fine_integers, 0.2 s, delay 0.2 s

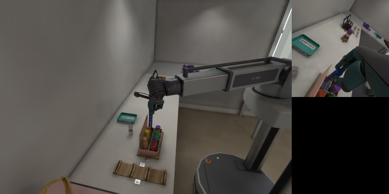R 688 194 933, 11 -1 -99, -3 -100 0, 16, tips 15 32 122, 24 63 123, 6 63 122, -9 30 74, -18 32 66. Base. Camera 602 887 1391, 15 -88 -46, -98 -18 2
68761,19356,93262,31325,-536,1651,1560,1501,3235,12182,2394,6304,12279,577,6288,12250,-873,3024,7418,-1768,3181,6610,0,0,0

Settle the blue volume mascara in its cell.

68737,19369,93638,31318,-538,1647,78,1515,3533,12043,2341,6128,12196,572,6150,12208,-887,3005,7277,-1704,3201,6667,2,17,-1
